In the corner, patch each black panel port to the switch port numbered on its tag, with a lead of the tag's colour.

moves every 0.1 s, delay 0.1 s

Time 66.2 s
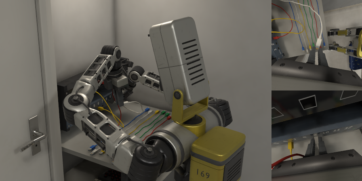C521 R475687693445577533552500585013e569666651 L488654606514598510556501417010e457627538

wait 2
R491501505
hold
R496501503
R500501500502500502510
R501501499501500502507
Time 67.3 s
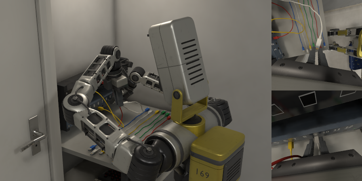C521 R475687693444576534552501585020e571666651 L488654606514598510556500417010e457627538

R515477491
R523464485
R530457481499500499500 L501500501
R534454479 L505503508500503500500
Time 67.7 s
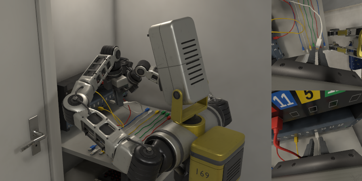C521 R483676688445576534552500585020e576663652 L488654606514598510556500417010e457627538

R535454477500499499500 L509506518500506500500
R534457472500495500500 L514509527500509500500
R531462465499490500500 L516510532500510500500
R525472457499483499500 L515509528500509500500
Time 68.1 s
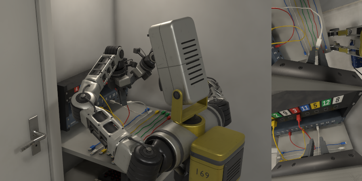C521 R497657678443576531548500588020e586657653 L493657614516598508547500412010e462628544

R519482451500476499500 L510507521500506500500
R513489449500473500500 L505504511
R510494449499472500500
R509495450499472500500
